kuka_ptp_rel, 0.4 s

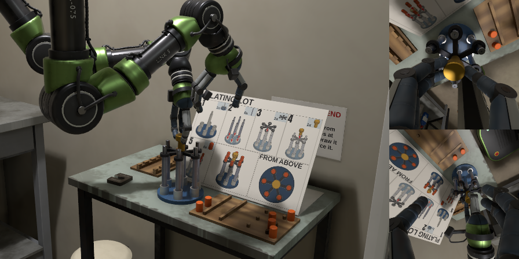R joints 19 -9 134 2 -82 -160, 444 -302 1139, 15 22 -96, -85 53 -1, 85, tips 0 -51 146, 12 51 147, -12 51 146. L joints -39 26 71 37 -94 97, 471 -167 1020, 2 4 -100, -57 -82 -5, 25, tips 0 23 144, 12 -19 146, -12 -19 146. Torso joints 822. Camera -467 -916 1389, 77 58 -28, 61 -80 3

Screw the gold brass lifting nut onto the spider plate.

R: PTP_REL {A1 -0.01, A2 -0.12, A3 0.18, A4 -0.01, A5 -0.02, A6 0.01}
R: GRIP(85.1)
L: PTP_REL {A1 0.02, A2 -2.43, A3 3.99, A4 0.15, A5 5.84, A6 9.79}
L: GRIP(27.0)
L: SET_thumb({thumb_x 0.0, thumb_y 17.5, thumb_z 5.3})
L: SET_index({index_x 0.0, index_y -14.4, index_z 4.8})
L: SET_middle({middle_x 0.0, middle_y -13.6, middle_z 3.9})
